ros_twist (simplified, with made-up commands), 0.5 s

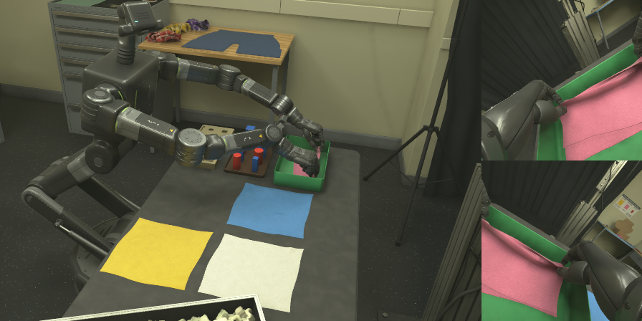R 754 16 39, 30 12 -94, 95 -1 30, 0, tips 15 49 123, 16 64 125, 7 45 63, -10 43 56, -22 42 51. L 754 218 37, 31 -12 -94, -95 0 -31, 0, tips 16 -51 123, 15 -66 124, 6 -45 63, -10 -43 56, -22 -42 51. Base. Camera 812 -1431 932, -19 84 -51, 97 24 4

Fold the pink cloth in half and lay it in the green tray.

right_twist: {linear: {x: 0.005, y: 0.000, z: -0.006}, angular: {x: 0.00, y: 0.00, z: 0.00}}
right_gripper: {position: 0.001}
right_thumb: {thumb_x: 0.000, thumb_y: 0.000, thumb_z: 0.000}
right_index: {index_x: 0.000, index_y: 0.000, index_z: 0.000}
right_middle: {middle_x: 0.000, middle_y: 0.000, middle_z: 0.000}
right_ring: {ring_x: 0.000, ring_y: 0.000, ring_z: 0.000}
right_little: {little_x: 0.000, little_y: 0.000, little_z: 0.000}
left_twist: {linear: {x: 0.005, y: -0.001, z: -0.004}, angular: {x: 0.00, y: 0.00, z: 0.00}}
left_gripper: {position: 0.000}
left_thumb: {thumb_x: 0.000, thumb_y: 0.000, thumb_z: 0.000}
left_index: {index_x: 0.000, index_y: 0.000, index_z: 0.000}
left_middle: {middle_x: 0.000, middle_y: 0.000, middle_z: 0.000}
left_ring: {ring_x: 0.000, ring_y: 0.000, ring_z: 0.000}
left_little: {little_x: 0.000, little_y: 0.000, little_z: 0.000}
cmd_vel: {linear: {x: 0.000, y: 0.000}, angular: {z: 0.000}}
